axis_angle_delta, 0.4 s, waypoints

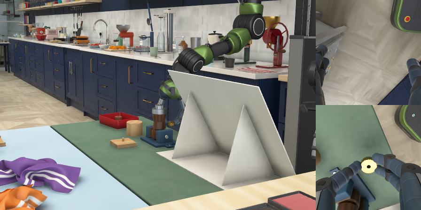R 475 -345 852, 0 0 -100, -69 72 0, 18, tips 0 -19 145, 12 15 146, -12 16 147. L 477 221 849, 0 0 -100, -100 0 0, 126, tips 0 75 145, 12 -74 147, -12 -74 147. Base. Camera 1747 592 1204, -77 -61 -18, -62 79 0

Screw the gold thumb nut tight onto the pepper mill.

right position: 3.3 0.9 10.3; rotation: 0.00 0.00 1.00 12.0; gripper: 0.3; thumb: 0.0 1.4 -0.5; index: 0.0 -1.1 -0.4; middle: 0.0 -1.2 -0.5
left position: 0.0 0.0 0.0; rotation: -0.04 -1.00 -0.07 0.1
base: 0.0 0.0 0.0
